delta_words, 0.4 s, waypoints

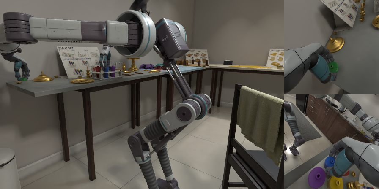R -297 122 1463, 0 100 -3, -25 -3 -97, 43, tips 22 25 153, 34 87 155, 8 88 154. L -824 178 1206, 0 100 2, 8 2 -100, 46, tips 21 -24 153, 34 -91 154, 9 -91 154. Base. Camera 1047, 0 24 97, 100 0 0

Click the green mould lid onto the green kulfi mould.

R down 12 tipaway 0 close 15t503530493i498486497m500486495 L left 1 down 1 away 1 tipaway 0 close 15t501496500i500501499m500500500 B500500500
